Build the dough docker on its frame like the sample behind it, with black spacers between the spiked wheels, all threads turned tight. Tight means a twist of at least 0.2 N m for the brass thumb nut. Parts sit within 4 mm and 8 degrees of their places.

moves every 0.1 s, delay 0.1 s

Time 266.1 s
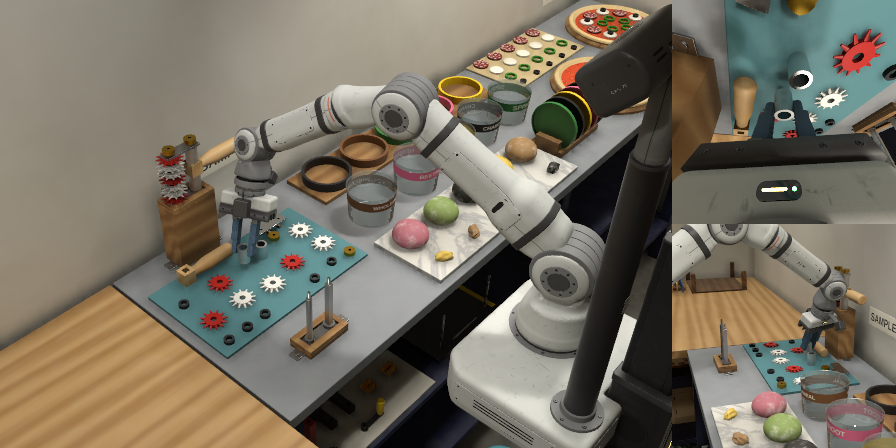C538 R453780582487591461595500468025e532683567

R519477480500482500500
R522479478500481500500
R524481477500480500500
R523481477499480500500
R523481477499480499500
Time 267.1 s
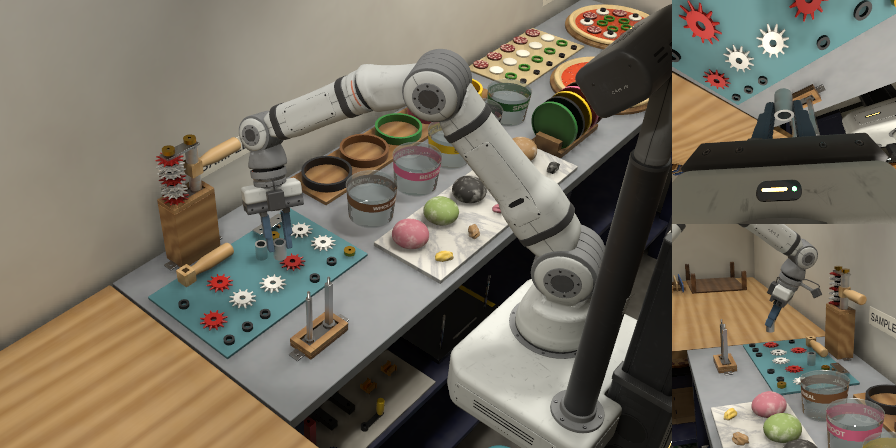C538 R475760560514591461594500534025e543665553

R523481477500481499500
R523481478500480500500
R523481478499480500500
R521482479499481500500
R517485482500485499500
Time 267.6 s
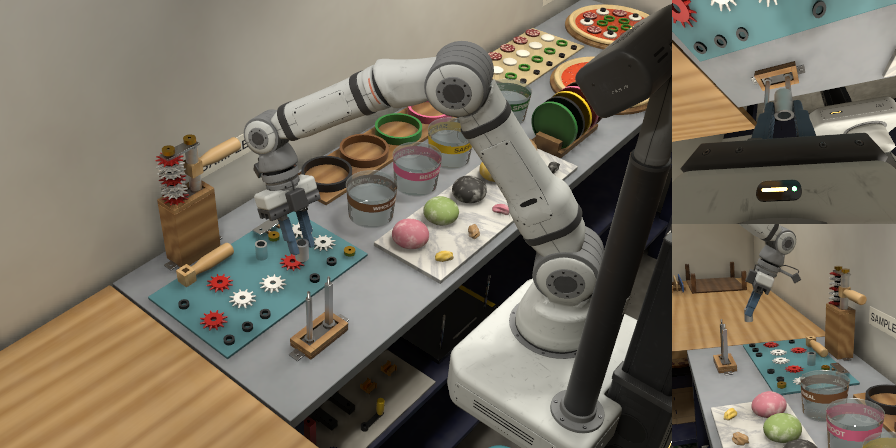C538 R487751548527591468577500564025e550657544

R513489487500489500500
R507494493
R502498498500498500500
hold
hold
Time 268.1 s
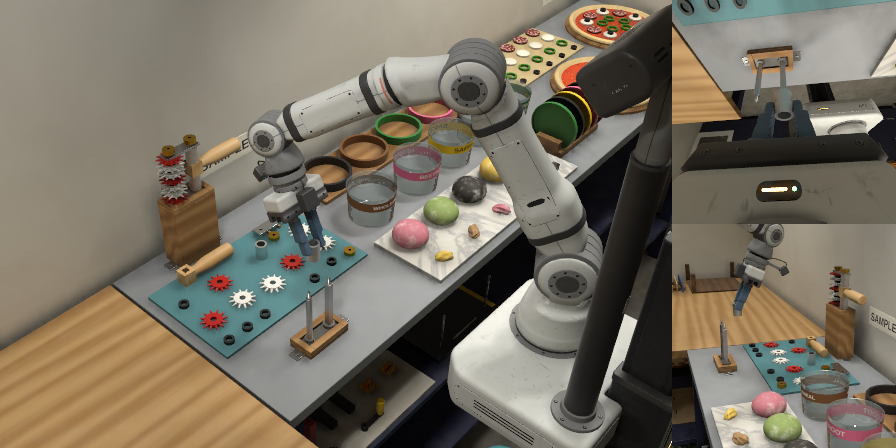C538 R491747544531591472567500574025e555654540

R507501493
R514502487
R518503483500499500500
R517505484
R511511490
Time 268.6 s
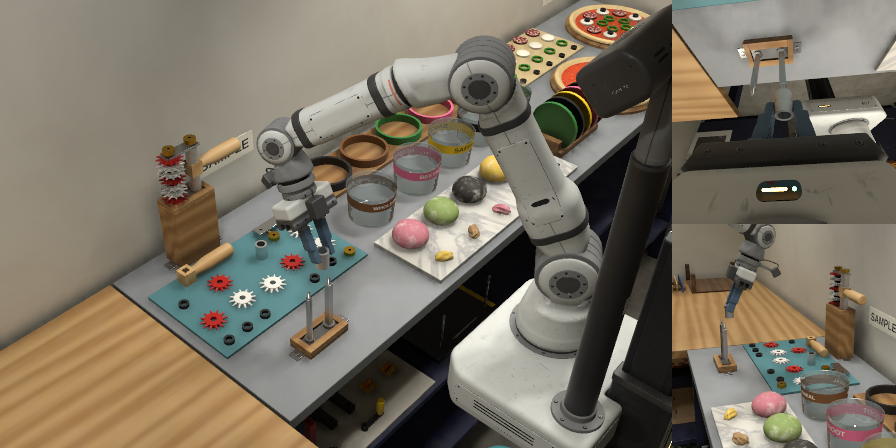C538 R496748540531591472567500574025e558652538

R505515495
R501517499
R499516500
R500510500
hold
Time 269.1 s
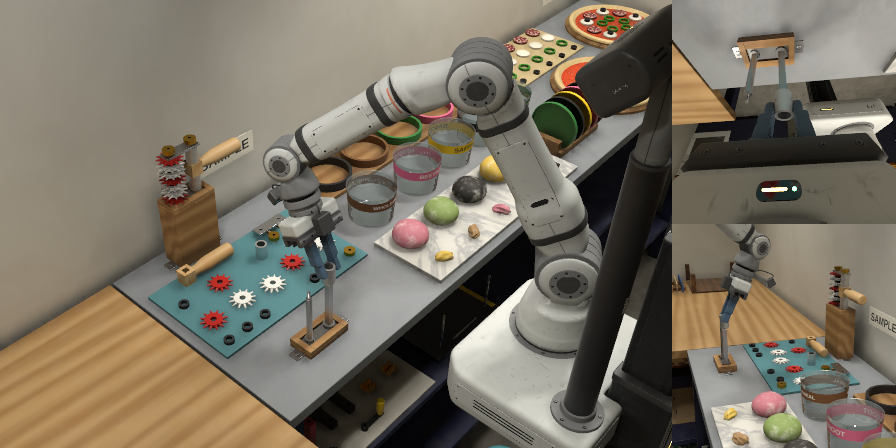C538 R498755537531591472566500575025e557652537

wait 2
R500500500
R500501500
R500504500
R500506500
hold
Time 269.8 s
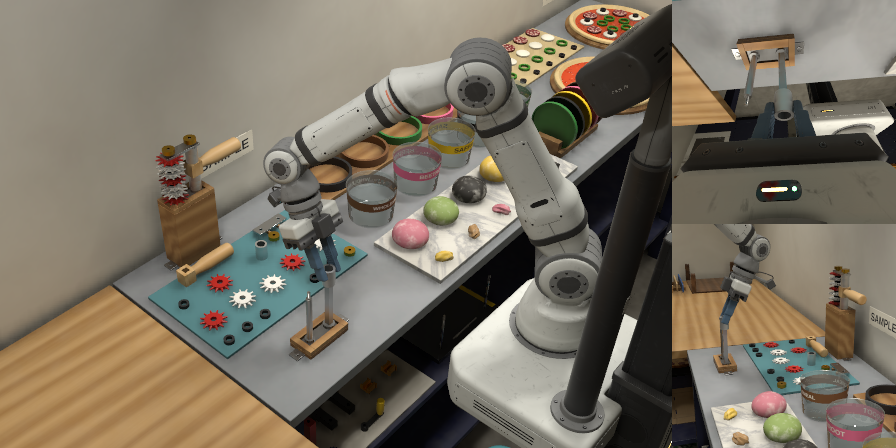C538 R498756537531591472567500575025e556653538

hold
R501500500
hold
R500501500
R500508500
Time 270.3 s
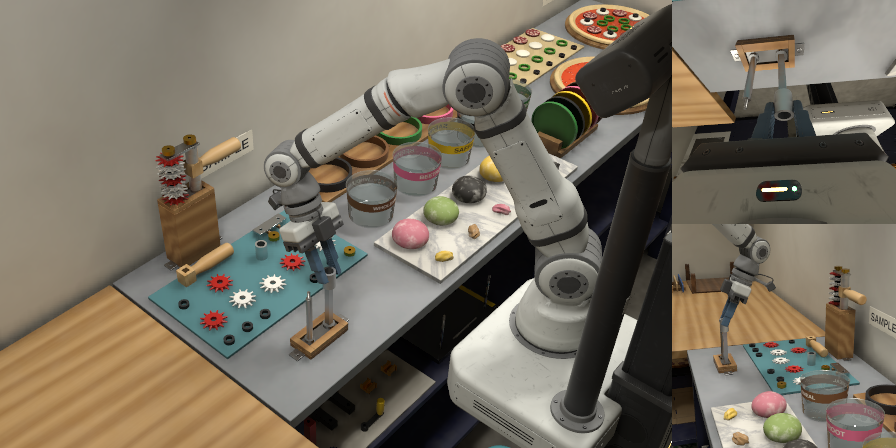C538 R499758537531591472567500575025e556653538

R500517500
R500525500
R500528500
R500529500
R500529500
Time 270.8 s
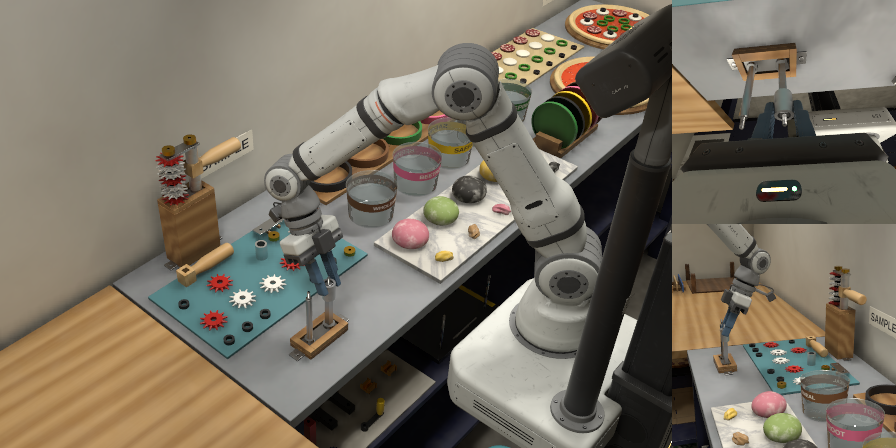C538 R498765537531591472567500575025e551656539

R500528500
R500526500
R500520500
R501514500500500500510
R501507500
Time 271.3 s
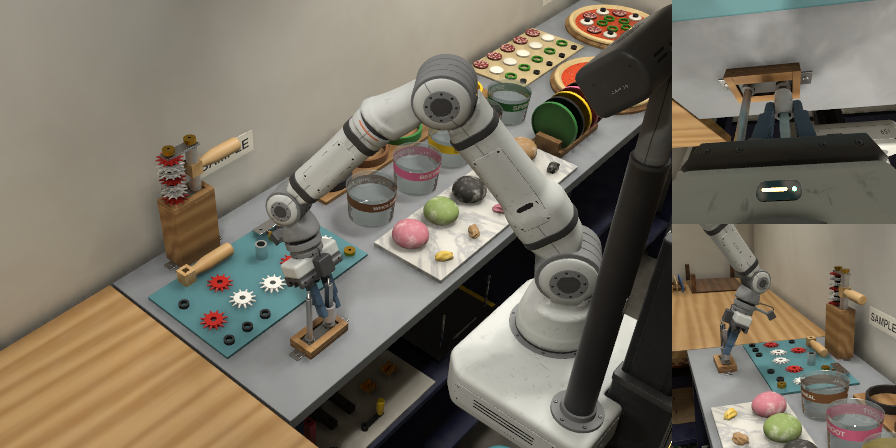C538 R498780537532591472566500575025e544661540

hold
R500500500
hold
hold
R500488500
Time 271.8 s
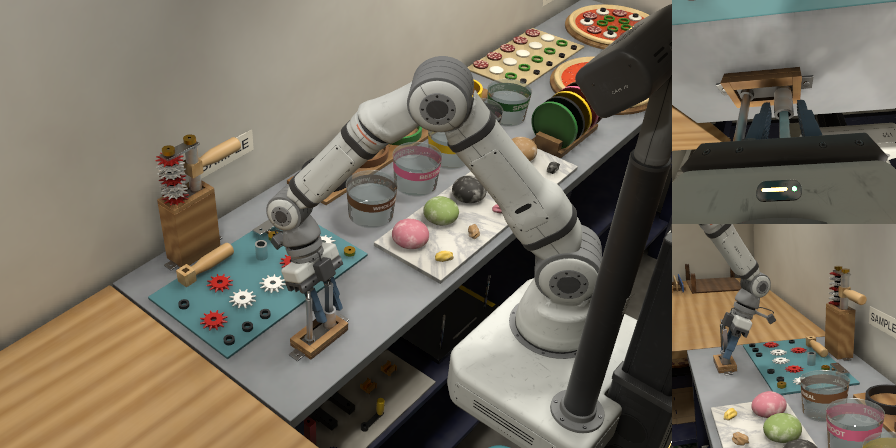C538 R498782537531591472566500575035e543662540

R500474500
R500458500
R500449500500500500529
R496447500500498500500
R491453501500496501500
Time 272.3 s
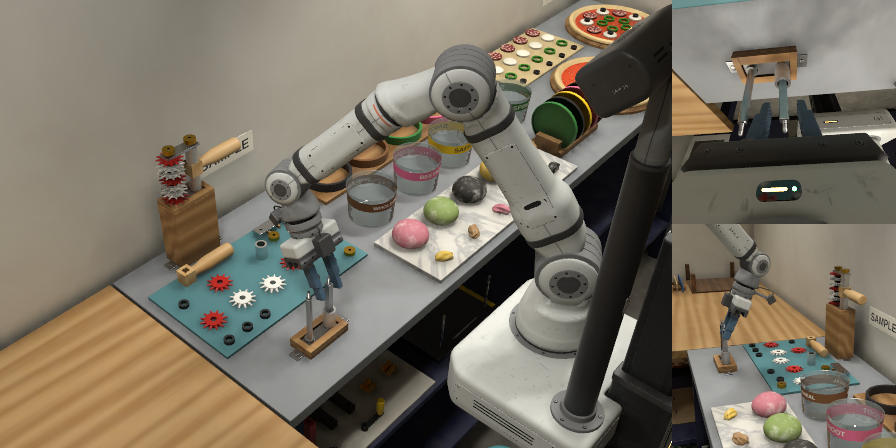C538 R498768537531591472567500575035e551656539

R485473501501490502500
R482493502502485503500
R479507502503481504500
R477511502503480504500
R476511502502480505500
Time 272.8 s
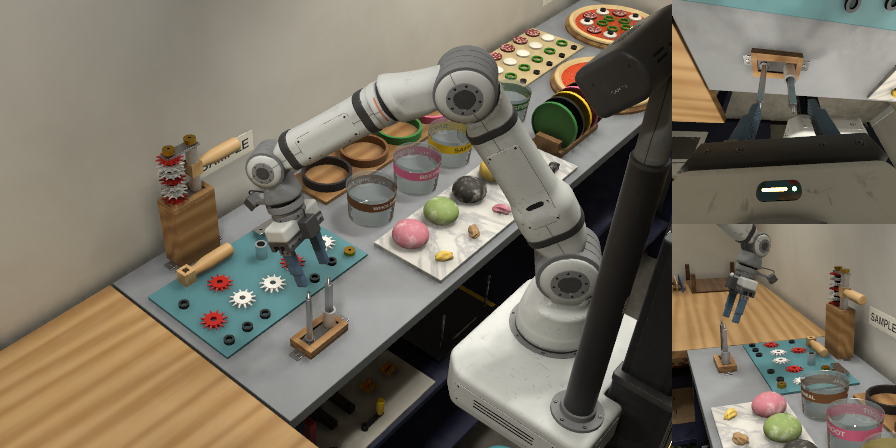C538 R490757538532593483548500588064e552655536

R476512502502481505500
R476511502502481505500
R476511502501481505500
R476512502501481506500
R476512502501481506500
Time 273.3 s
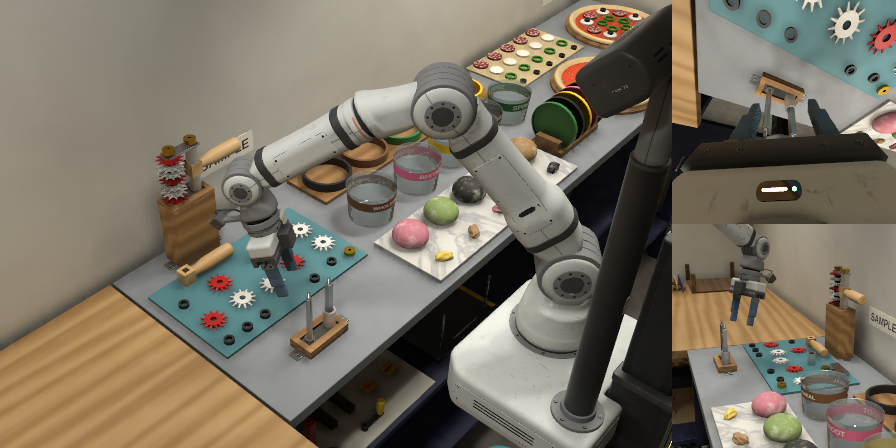C538 R477762538528596495515500599064e543661534

R477511502500480506500
R476511502500480506500
R476511503499481505500
R476511502499481505500
R476512502499481506500
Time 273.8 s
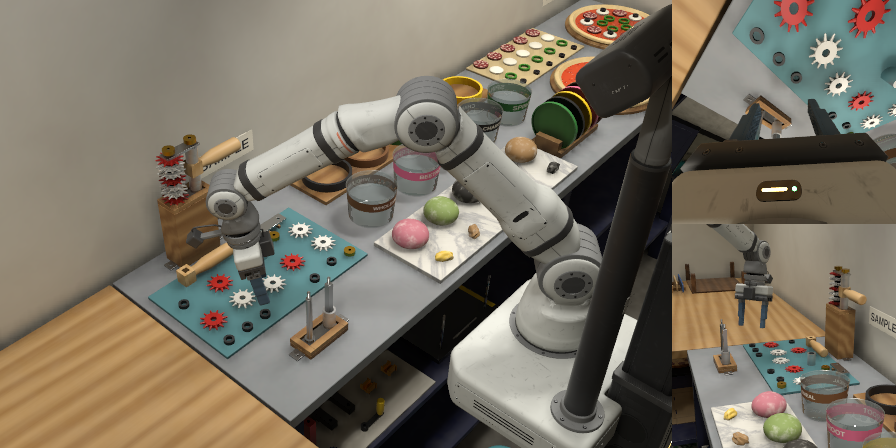C538 R466768539519598503484500599064e537667532

R476511502499481506500
R477511502498481505500
R476511502497481505500
R476512502497481505500
R476511502497481505500
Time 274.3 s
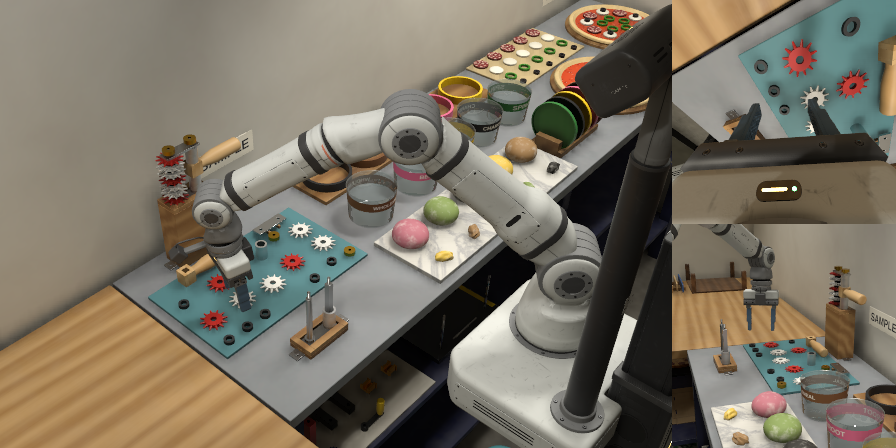C538 R453774540508600504449501586064e531672532

R476511502497481505500
R478511503497481504500
R482508502497485503500
R487506501498489503500
R493503500499494502500
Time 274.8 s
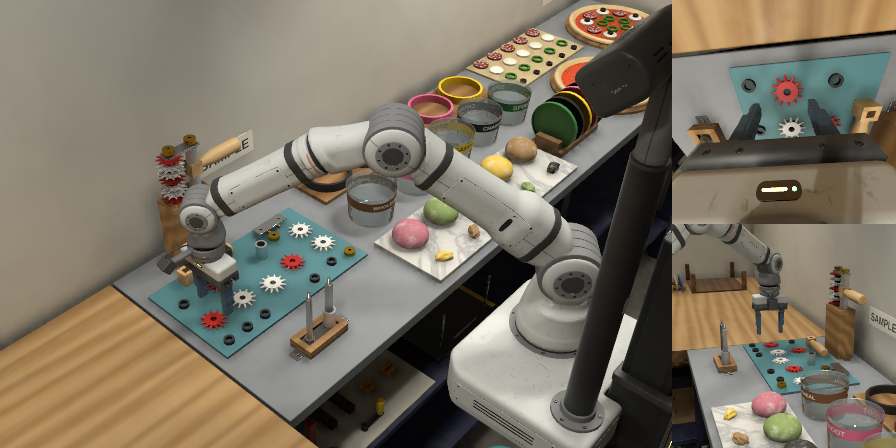C538 R443779541502600501426501567064e525680534

hold
hold
R500499500
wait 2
R500508499
R499517499
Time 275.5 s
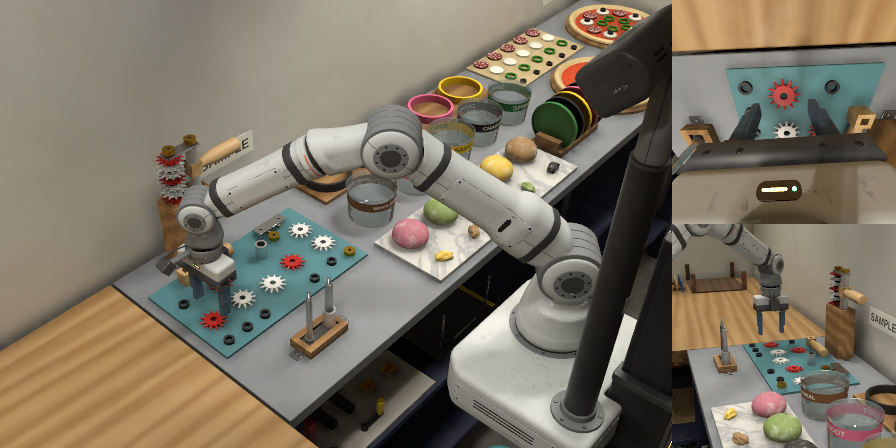C538 R441780541500600500423500563064e524681534

R499524499
R500524500
R501518500
R501512500
hold
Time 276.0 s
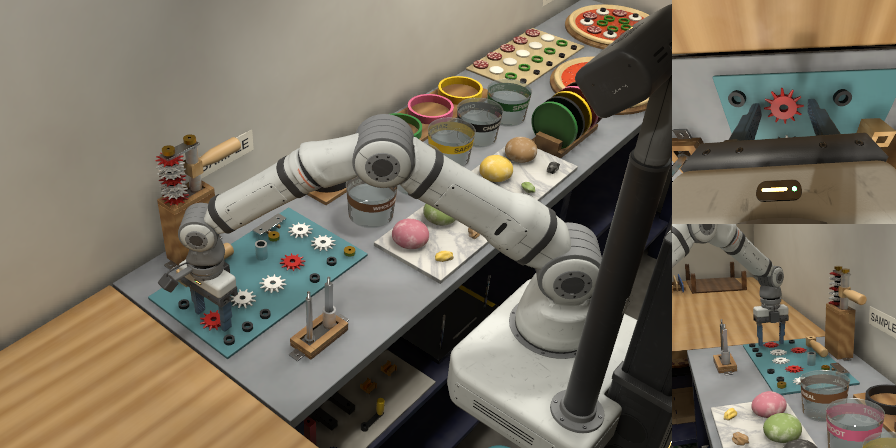C538 R440790541500600500423500563064e521685535

hold
hold
R500500500500500500488
hold
hold
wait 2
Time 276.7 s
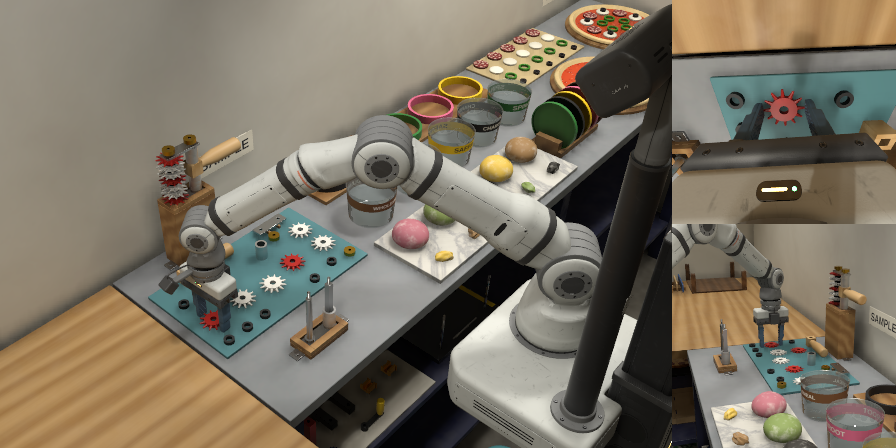C538 R440791541500600500423500563056e521686535

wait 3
R502488499
R506475497
R519463494
R533460491
R542459488500501500500
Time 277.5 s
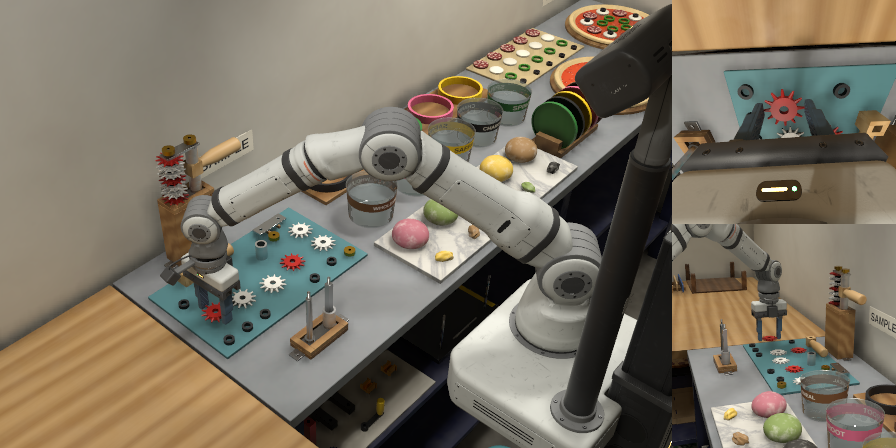C538 R442785540500600500423500563055e525680534

R545461487
R545463487500502499500
R546463487
R547464486
R548467485500501499500
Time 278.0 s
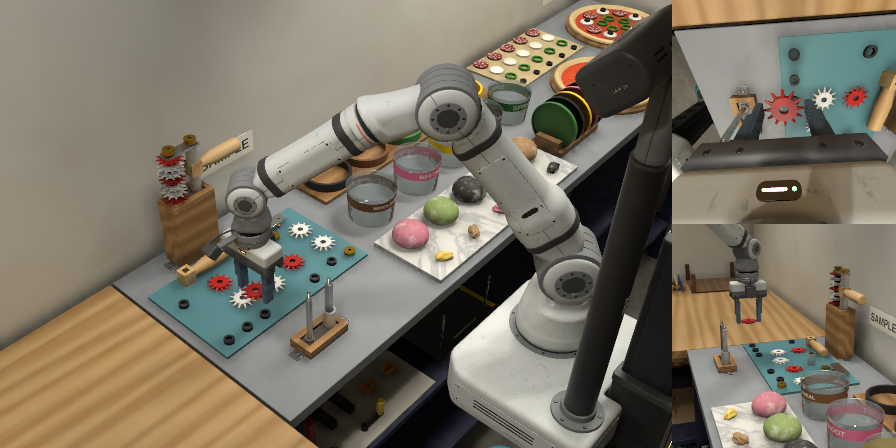C538 R466763534499600500424499565055e547658530

R547477486
R544488487499502499500
R530502491
R516512496
R505519499
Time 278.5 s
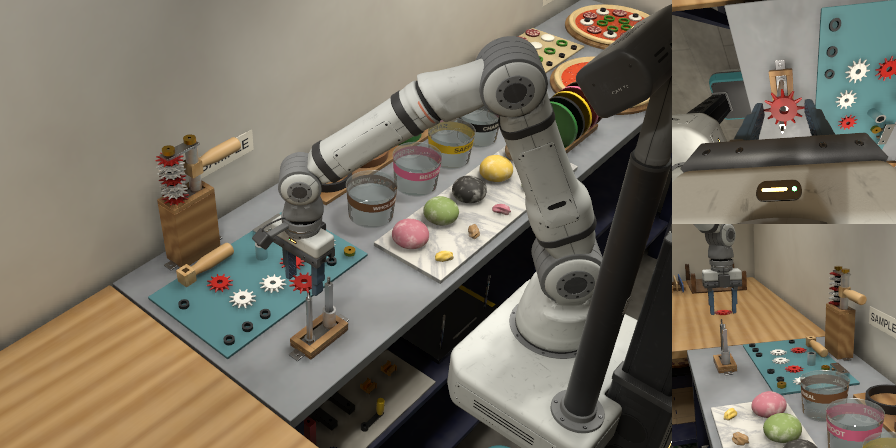C538 R488754528500600500425500567055e567647528

R501519500
R500512500
hold
hold
hold
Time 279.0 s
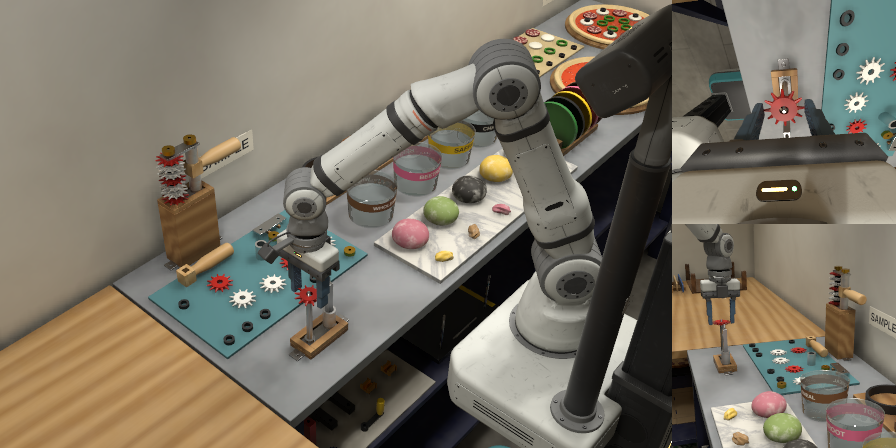C538 R489761527500600499425501567055e564648528

hold
R499501500
R499504500
R500506499
R500505500
hold
R500500500
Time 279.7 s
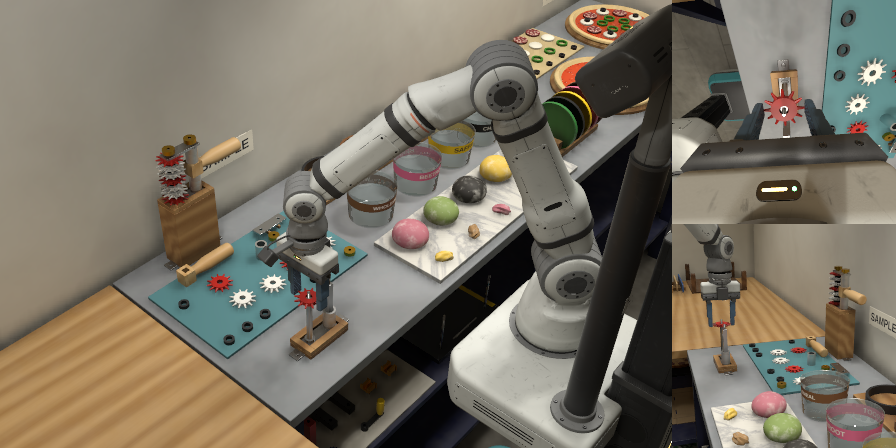C538 R489763527500600499425501567055e563649528

hold
hold
hold
R501504500503500498500
R501509500507500495500
R500515500511500491500
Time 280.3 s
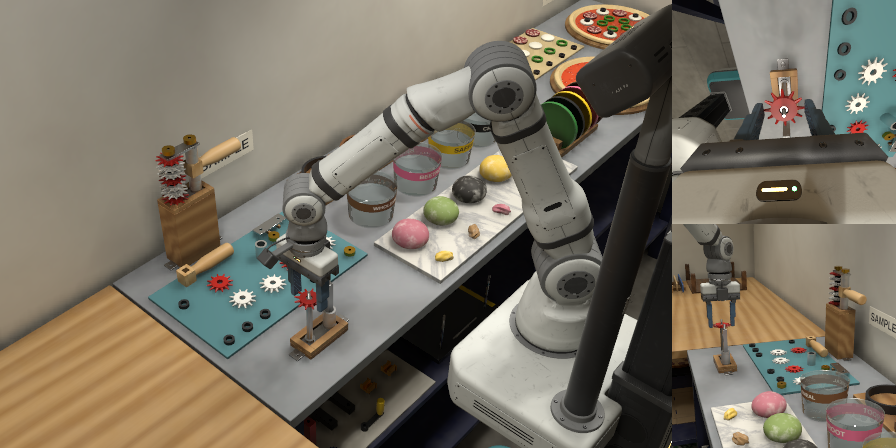C538 R489764527502600502425500567055e563649527

R500518501513500488500
R500521501514500487500
R500521501514500487500
R501520500512500489500
R501518500509500491500
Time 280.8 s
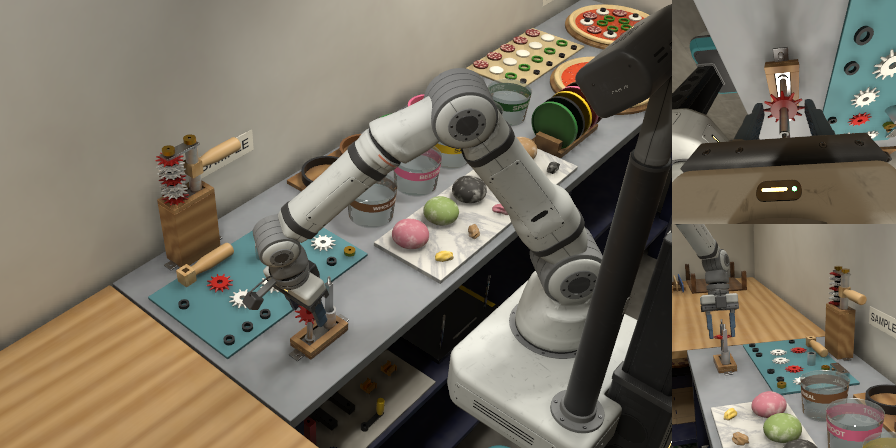C538 R489773528522594525425500567056e548657522

R501521500505500495500
R500524500
R500525500
R500522500500500500510
R500513500
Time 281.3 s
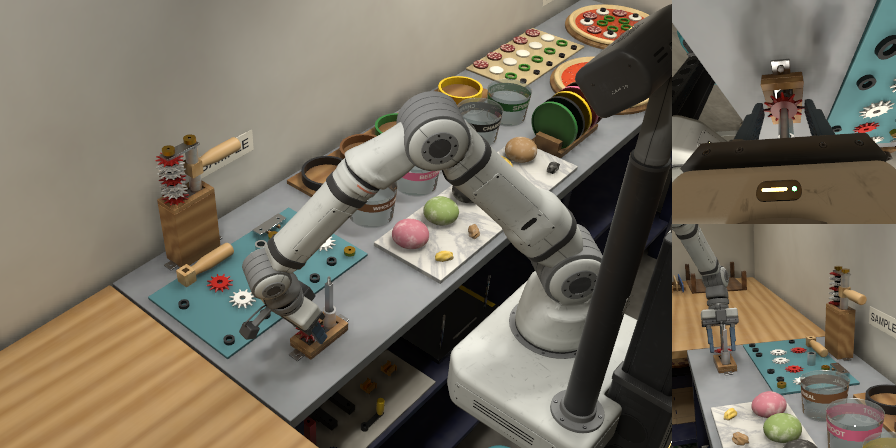C538 R489785528528591531426500567055e538666519

R500505500
hold
hold
hold
hold
hold
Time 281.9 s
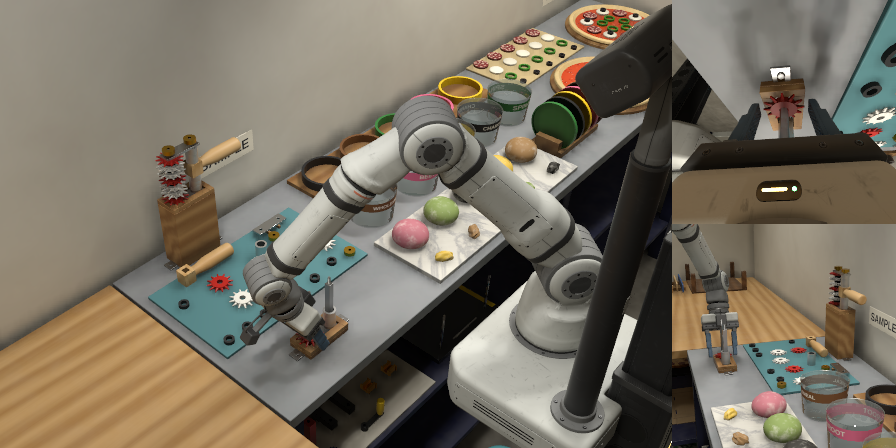C538 R489787528528591531426500567065e536667518

R500488500
R500475500
R500460500
R500451500
R500445500
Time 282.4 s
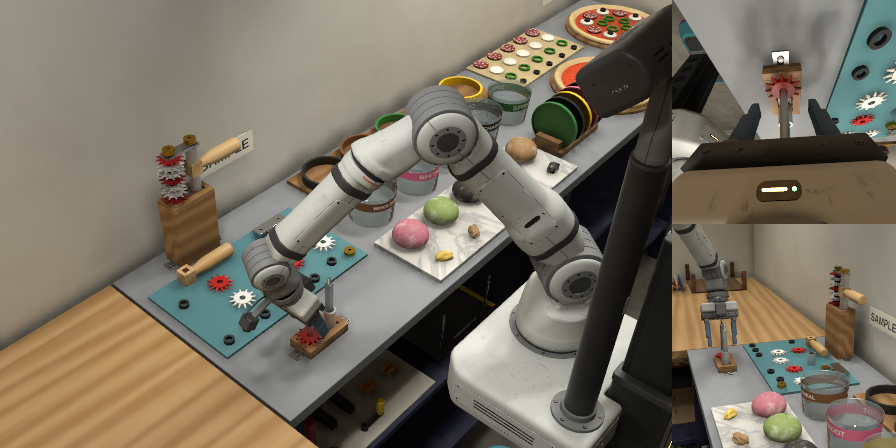C538 R489779528528591531426500567065e541663519

R499446501500500500465
R491454507497500503500
R482468515494500506500
R475491521490500509500
R471512523488500511500
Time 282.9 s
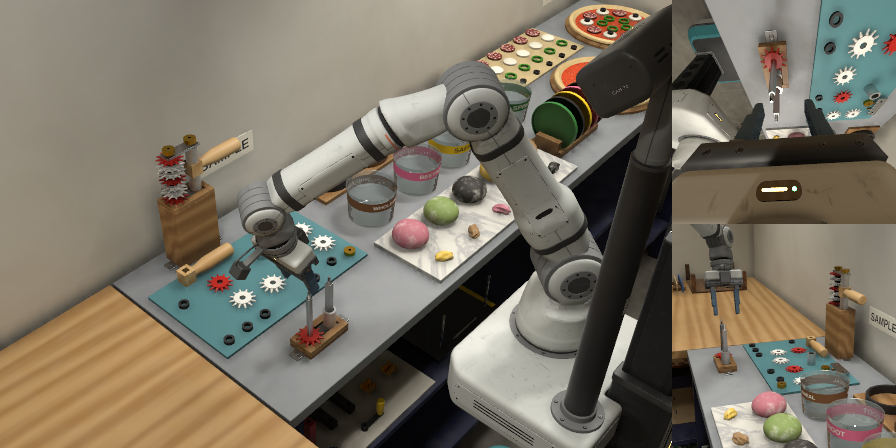C538 R484754531522594525425500567051e552655523

R469529524488500511500
R470537525488500511500
R472542523488500511500
R475542520489500511500
R483537513493500507500
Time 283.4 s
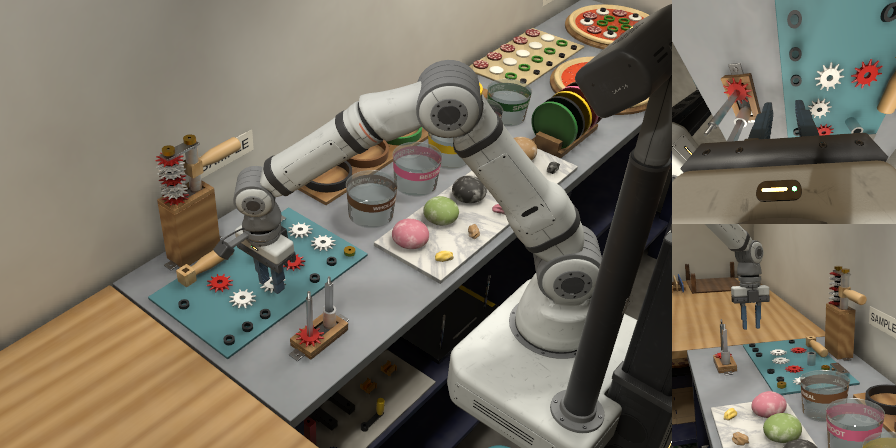C538 R469770543505600504425501567030e545660532

R492529506
R498516501500500501500
R500506500
hold
hold
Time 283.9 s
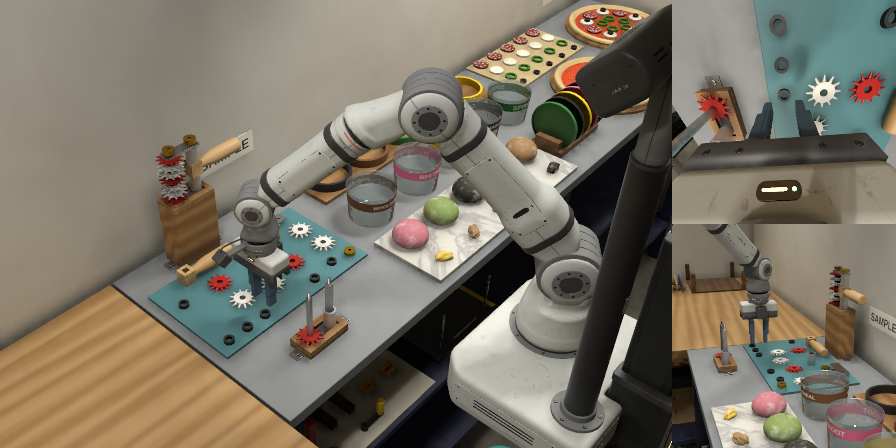C538 R466780546500600500425500567030e539665536

R500508500
R500517500
R500523500
R500524500
R501518499
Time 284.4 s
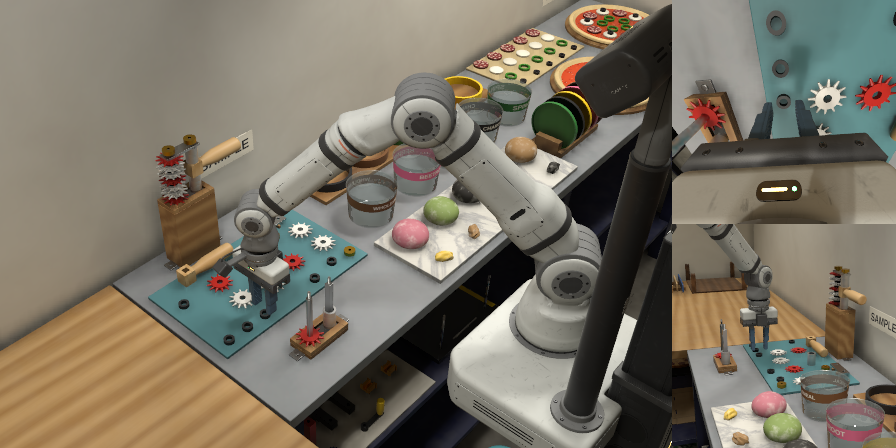C538 R465787546500600500425500567030e536667537

R501512500
R500505500
hold
hold
R500499500500500500488
hold
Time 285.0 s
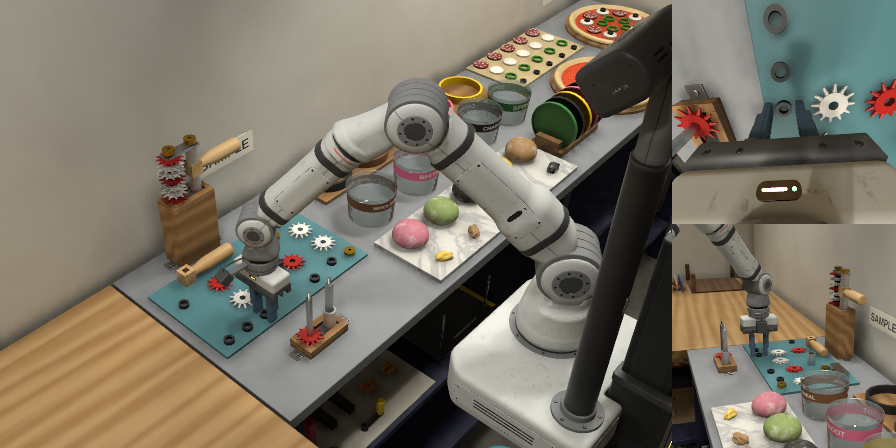C538 R466791546500600500425500567030e534670537

hold
R500500500
hold
hold
R501488499
R503475497
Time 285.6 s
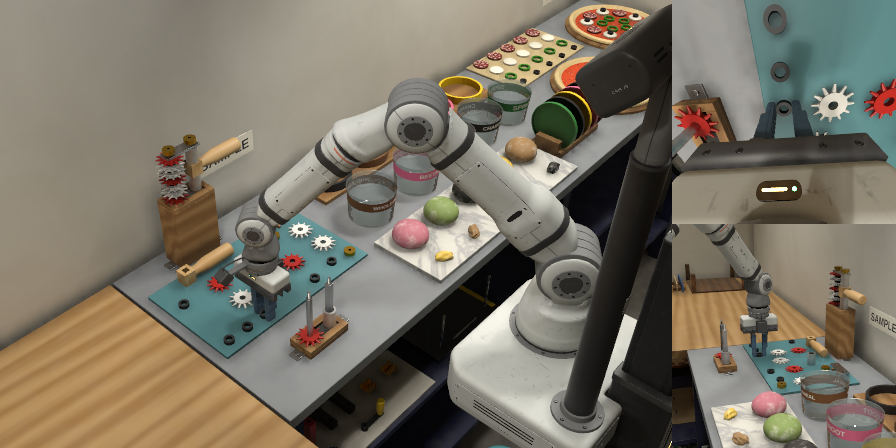C538 R466791546500600500425500567021e534670537

R509460492
R516453487
R521449483
R524450480
R526452479
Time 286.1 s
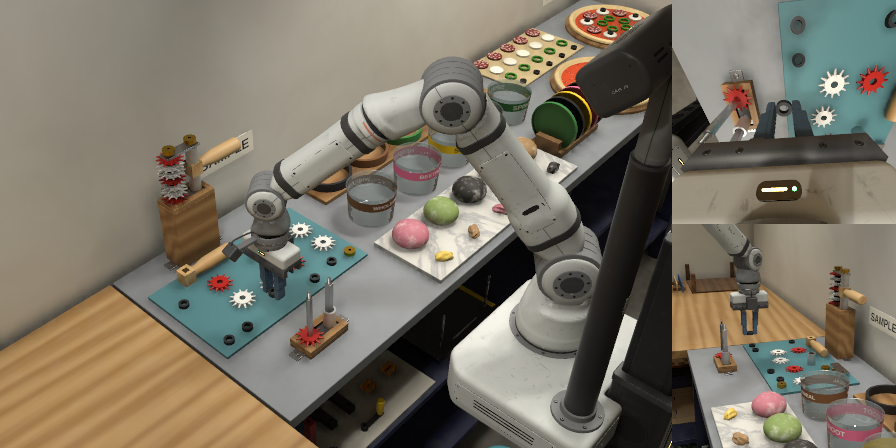C538 R473769540500600500425500567021e546659534

R528456477
R530469476
R530484476
R521501483
R511512491
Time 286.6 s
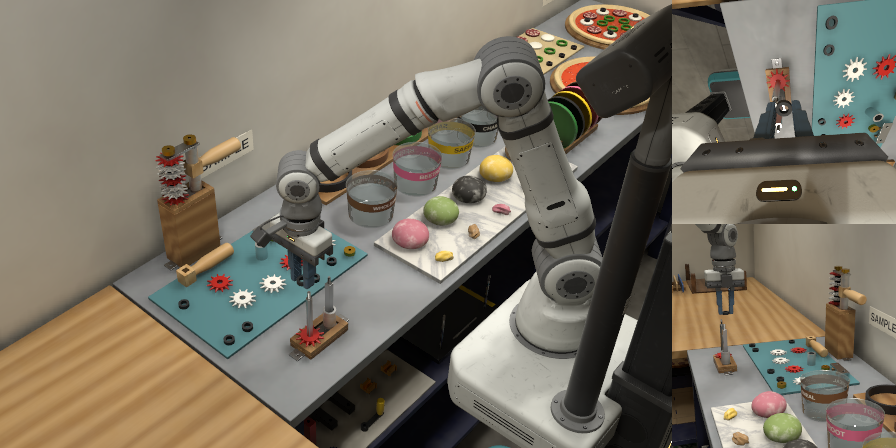C538 R486754530500600500425500567021e566648528

R503519497
R501518499
R500512500
R500504500
hold
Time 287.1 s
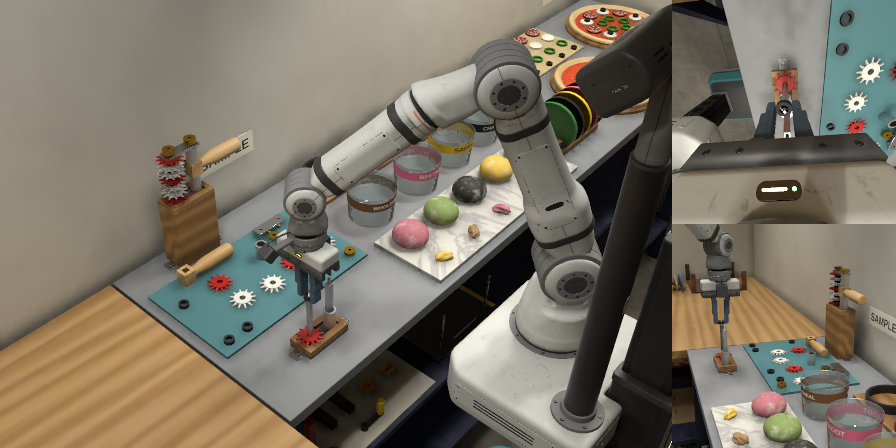C538 R489761527500600500425500567021e564648528

hold
R500500501
R500501501
R500504501
R500506500
R500505500500501500500
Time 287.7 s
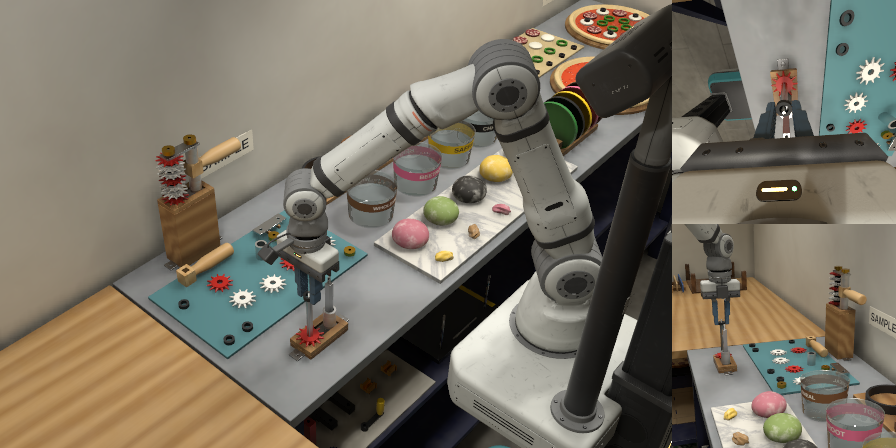C538 R489762527500600500425500567021e564648528

hold
hold
hold
R500503500503500498500
R500507500506500495500
R500513500509500492500
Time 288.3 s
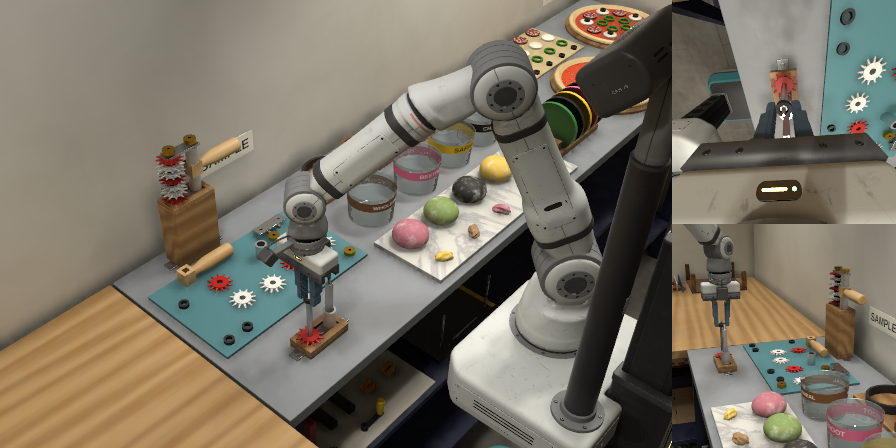C538 R489763528501600501426500567021e563649527

R500517500511500490500
R501519501512499489500
R501519501513499488500
R500518500513500488500
R500518500511500489500
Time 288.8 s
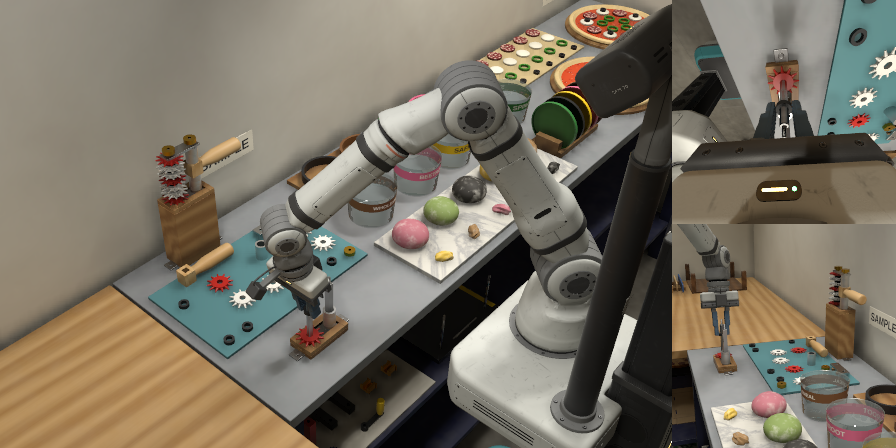C538 R489770528516597518426500567022e550656523

R500519500507500493500
R501521500
R501521500501500500500
R501519500500500500510
R500512500500500500500
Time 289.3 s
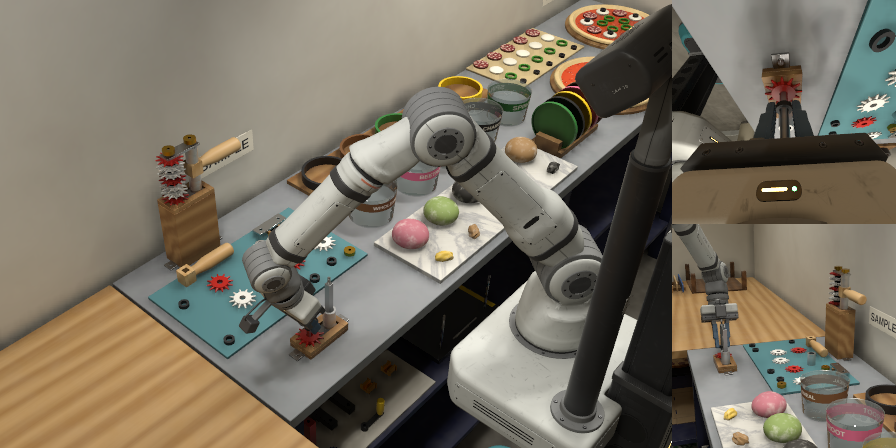C538 R489781528528591531426500567022e540664519

hold
hold
hold
hold
R500489500
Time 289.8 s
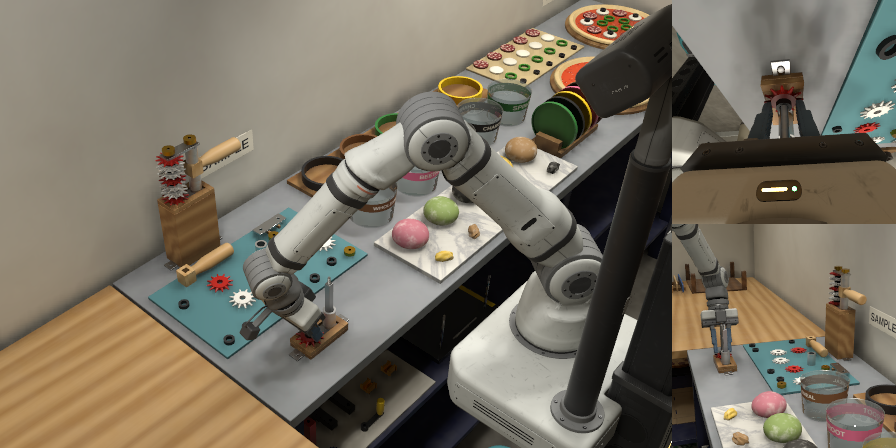C538 R489784528528591531426500567032e538666519

R500477500
R500462500
R500453500
R500447500
R499448503500500500533
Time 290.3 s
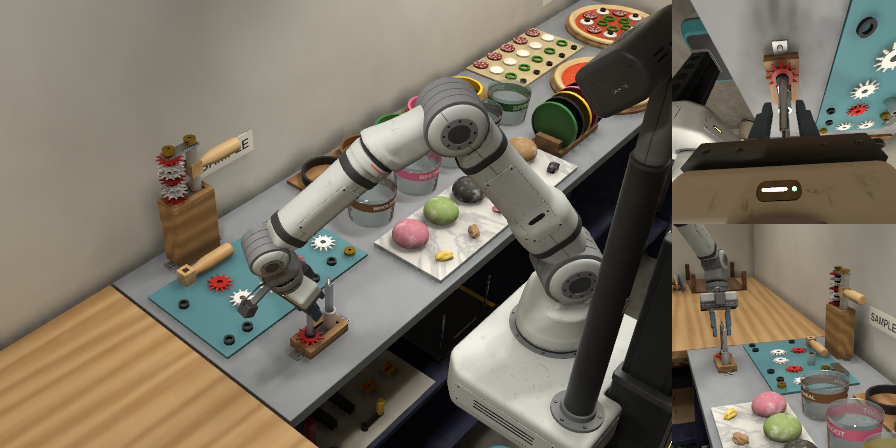C538 R489768528528591531426500567032e545660520

R493458514497498503500
R487474526493497506500
R482495537491496507500
R479513541490495508500
R478524542491495508500
